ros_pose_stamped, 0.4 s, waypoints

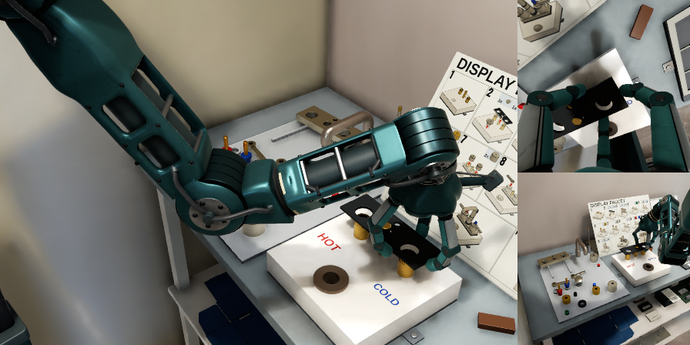R 434 -285 95, 0 1 -100, -94 -34 0, 60, tips 0 -39 152, 31 18 152, -35 20 152. Base. Camera -131 -602 693, 52 61 -59, 74 -67 -4
pose: {position: {x: 0.4341, y: -0.2853, z: 0.0946}, orientation: {x: -0.818, y: 0.575, z: 0.005, w: 0.005}}
gripper: {position: 0.0599}
thumb: {thumb_x: 0.0000, thumb_y: -0.0390, thumb_z: 0.1519}
index: {index_x: 0.0309, index_y: 0.0178, index_z: 0.1519}
middle: {middle_x: -0.0347, middle_y: 0.0200, middle_z: 0.1517}
base: {forward: 0.0000, left: 0.0000, turn_left: 0.000}

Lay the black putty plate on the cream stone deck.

pose: {position: {x: 0.4344, y: -0.2850, z: 0.0848}, orientation: {x: -0.818, y: 0.575, z: 0.005, w: 0.005}}
gripper: {position: 0.0447}
thumb: {thumb_x: -0.0010, thumb_y: -0.0200, thumb_z: 0.1459}
index: {index_x: 0.0209, index_y: 0.0098, index_z: 0.1489}
middle: {middle_x: -0.0172, middle_y: -0.0010, middle_z: 0.1437}
base: {forward: -0.0001, left: 0.0000, turn_left: 0.000}
